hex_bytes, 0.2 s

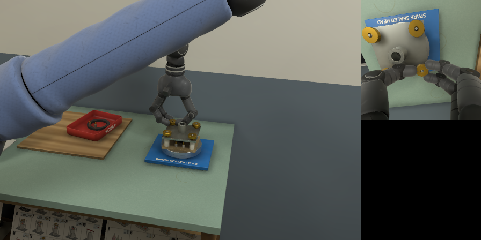R -4 536 1095, 0 100 0, -93 0 37, 13, tips 0 -19 158, 15 17 159, -15 16 160. Base. Camera 620, 2 43 90, 100 -4 0

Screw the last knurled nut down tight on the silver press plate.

7F87FC7F97F77F0718E538007B481D800838813800847811800800800
